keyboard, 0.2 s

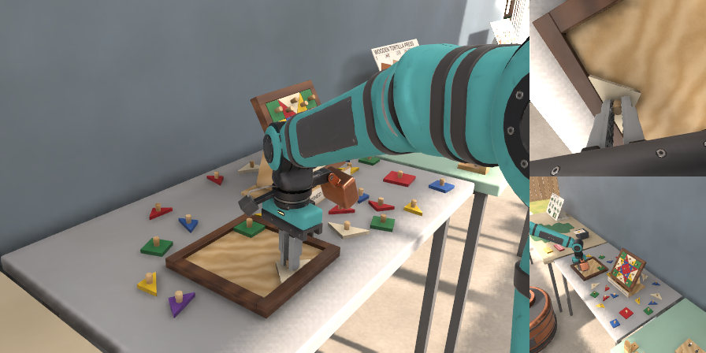R 50 487 758, 1 100 0, -64 0 77, 12. Base. Camera 526, 0 39 92, 100 -1 0

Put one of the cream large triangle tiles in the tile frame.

> z10
